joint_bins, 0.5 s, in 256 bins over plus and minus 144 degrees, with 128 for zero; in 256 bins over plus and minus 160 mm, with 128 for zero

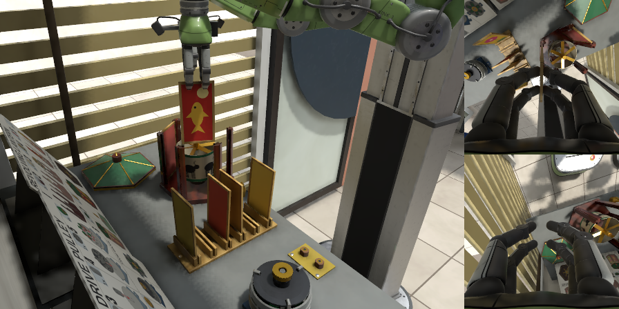R joints 30 -26 94 48 111 158 -2, 417 -388 287, 0 1 -100, 11 99 0, 15, tips 18 -16 147, 18 16 147, -18 16 147, -18 -15 147. L joints -30 25 71 14 124 142 -132, 546 -72 341, 1 0 -100, -29 -96 0, 0, tips 18 7 146, 18 -8 146, -18 -7 146, -18 7 146. Torso joints 832. Base. Camera 841 677 610, -40 -77 -50, -89 46 1

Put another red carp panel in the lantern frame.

128 128 128 128 128 128 128 30 128 128 128 128 128 128 128 128 128 128 128 128 128 126 125 132 131 124 131 0 128 128 128 128 128 128 128 128 128 128 128 128 128 128 128 128
